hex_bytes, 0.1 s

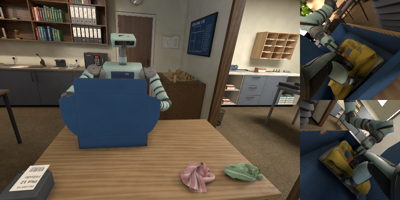R -198 520 832, 17 99 3, 98 -17 13, 26, tips 13 20 104, 17 59 105, 3 59 105. L -68 519 850, 5 100 1, 99 -6 13, 26, tips 13 -20 105, 18 -59 105, 4 -59 105. Base. Camera 566, 2 35 94, 100 -5 0

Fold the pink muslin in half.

8058077A1820801801AEF8008008008008008008008008008068097A0800800800AD3800800800800800800800800800800800800
